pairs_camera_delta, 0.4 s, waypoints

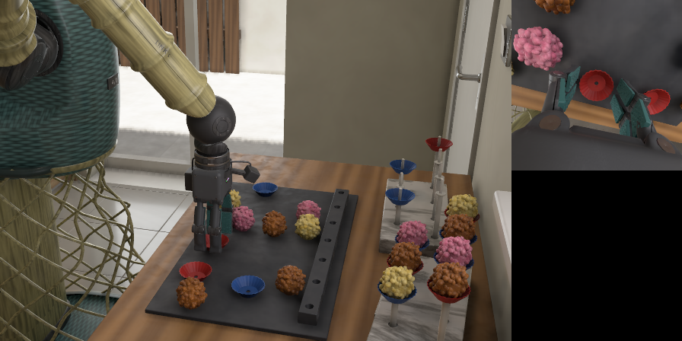R -80 121 1194, -1 91 41, -23 40 -89, 65. Base. Camera 627, 0 -92 -40

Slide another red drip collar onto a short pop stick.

position x=+1 y=+6 z=+3 rotation rx=-0.6 ry=-0.2 rz=-0.2 | base forward=+0 left=+0 turn_left=+0.0
